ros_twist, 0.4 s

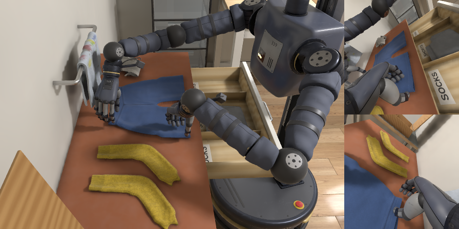R 684 -40 796, 0 0 -100, 46 89 -1, 46, tips 15 16 124, 21 77 126, 4 77 125, -12 78 122, -27 80 109. L 461 93 789, 0 0 -100, -5 100 0, 42, tips 15 -19 124, 21 -75 125, 4 -75 125, -13 -76 122, -27 -78 109. Base. Camera 743 906 1550, -22 -74 -63, -96 28 0

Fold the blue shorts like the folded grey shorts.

right_twist: {linear: {x: 0.000, y: 0.000, z: -0.044}, angular: {x: 0.00, y: 0.00, z: 0.00}}
right_gripper: {position: 0.046}
right_thumb: {thumb_x: 0.000, thumb_y: 0.000, thumb_z: 0.000}
right_index: {index_x: 0.000, index_y: 0.000, index_z: 0.000}
right_middle: {middle_x: 0.000, middle_y: 0.000, middle_z: 0.000}
right_ring: {ring_x: 0.000, ring_y: 0.000, ring_z: 0.000}
right_little: {little_x: 0.000, little_y: 0.000, little_z: 0.000}
left_twist: {linear: {x: 0.010, y: 0.005, z: -0.032}, angular: {x: 0.00, y: 0.00, z: 0.00}}
left_gripper: {position: 0.042}
left_thumb: {thumb_x: 0.000, thumb_y: 0.000, thumb_z: 0.000}
left_index: {index_x: 0.000, index_y: 0.000, index_z: 0.000}
left_middle: {middle_x: 0.000, middle_y: 0.000, middle_z: 0.000}
left_ring: {ring_x: 0.000, ring_y: 0.000, ring_z: 0.000}
left_little: {little_x: 0.000, little_y: 0.000, little_z: 0.000}
cmd_vel: {linear: {x: 0.000, y: 0.000}, angular: {z: 0.000}}
